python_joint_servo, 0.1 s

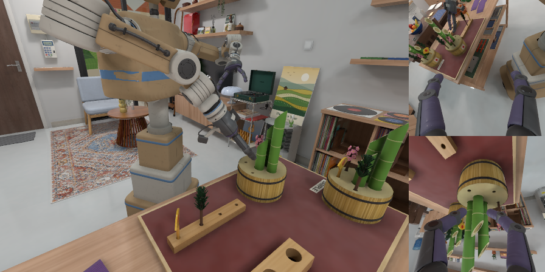R joints 98 62 -120 112 -27 -17 13, 484 -297 160, 57 30 -76, -46 89 1, 38, tips 0 -28 146, 0 27 146. L joints 62 59 -44 130 -66 13 144, 331 142 287, 11 -75 -65, -93 15 -33, 126, tips 0 75 146, 0 -74 147. Torso joints 555. Base. Camera 525 -825 421, -30 87 -39, 95 33 2
right.servo_j([1.717, 1.080, -2.099, 1.951, -0.479, -0.294, 0.222])
right.gripper.move(0.038)
right.move_thumb(0.000, -0.028, 0.146)
right.move_index(0.000, 0.027, 0.146)
left.servo_j([1.076, 1.026, -0.775, 2.273, -1.153, 0.234, 2.518])
left.gripper.move(0.126)
left.move_thumb(0.000, 0.075, 0.146)
left.move_index(0.000, -0.074, 0.147)
torso.move(0.555)
base.move(0.000, 0.000, 0.000)

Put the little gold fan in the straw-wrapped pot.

right.servo_j([1.709, 1.280, -2.117, 2.063, -0.437, -0.285, 0.082])
right.move_index(0.000, 0.028, 0.146)
left.servo_j([1.077, 1.025, -0.776, 2.273, -1.154, 0.233, 2.518])
